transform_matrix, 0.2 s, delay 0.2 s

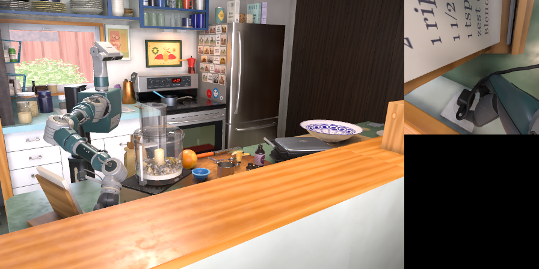R 360 -840 75, 18 -98 -11, -18 8 -98, 21, tips 17 22 124, 14 71 125, 6 45 63, -10 43 56, -22 42 50. Base. Camera 752 -1623 612, -10 96 -27, 99 10 1
matrix: -0.966 -0.183 0.182 0.360 -0.199 0.080 -0.977 -0.840 0.165 -0.980 -0.114 0.075; gripper: 0.021; thumb: 0.017 0.022 0.124; index: 0.014 0.071 0.125; middle: 0.006 0.045 0.063; ring: -0.010 0.043 0.056; little: -0.022 0.042 0.050
base: 0.000 0.000 0.000

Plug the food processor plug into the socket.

matrix: -0.961 -0.193 0.200 0.355 -0.219 0.083 -0.972 -0.846 0.171 -0.978 -0.122 0.077; gripper: 0.006; thumb: 0.018 0.052 0.115; index: 0.019 0.039 0.114; little: -0.022 0.042 0.051
